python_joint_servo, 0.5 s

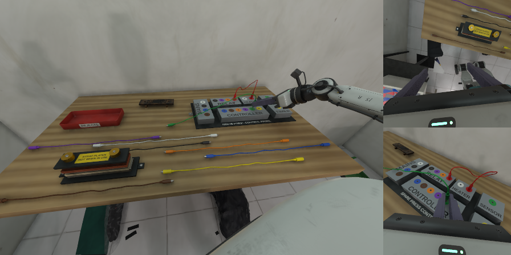R joints 104 99 -112 85 -59 36 -41, 509 -611 75, 79 12 -60, 14 -99 -1, 12. L joints -19 136 36 92 134 -96 27, 410 326 286, 0 0 -100, 0 -100 0, 128. Torso joints 322. Base. Head -29 42. Camera 144 -40 438, 66 -36 -66, -48 -88 0
right.servo_j([1.820, 1.733, -1.950, 1.477, -1.034, 0.622, -0.710])
right.gripper.move(0.012)
left.servo_j([-0.326, 2.374, 0.633, 1.610, 2.332, -1.675, 0.472])
left.gripper.move(0.128)
torso.move(0.322)
base.move(0.000, 0.000, 0.000)
head.move(-0.498, 0.726)

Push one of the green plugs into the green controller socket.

right.servo_j([1.801, 1.714, -1.991, 1.454, -0.977, 0.591, -0.756])
right.gripper.move(0.000)
left.servo_j([-0.330, 2.378, 0.635, 1.607, 2.333, -1.675, 0.473])
